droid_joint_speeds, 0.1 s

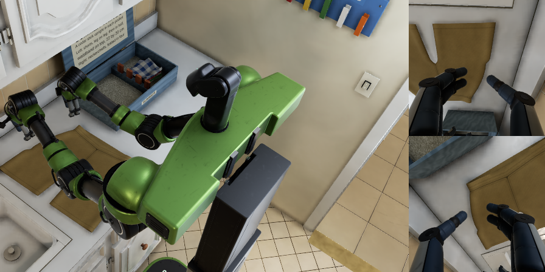R joints -11 38 71 161 74 29, 734 -127 175, -1 0 -100, -95 31 1, 35, tips 0 -26 146, 12 25 147, -12 25 147. L joints -12 45 59 -6 -65 -167, 767 75 174, -2 -4 -100, 100 -1 -2, 35, tips 0 26 146, 12 -25 146, -12 -25 147. Torso joints 729. Base. Camera -259 630 1539, 28 -58 -77, -79 -59 15

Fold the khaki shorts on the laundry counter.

[0.01, 0.16, -0.29, 0.02, -0.01, 0.12, 0.72, 0.000, 0.000, 0.000, 0.000, 0.000, 0.000, 0.000, 0.000, 0.000, 0.19, 0.20, -0.39, -0.01, 0.11, -0.07, 0.72, 0.000, 0.000, 0.000, 0.000, 0.000, 0.000, 0.000, 0.000, 0.000, 0.000, 0.000, 0.000, 0.00]
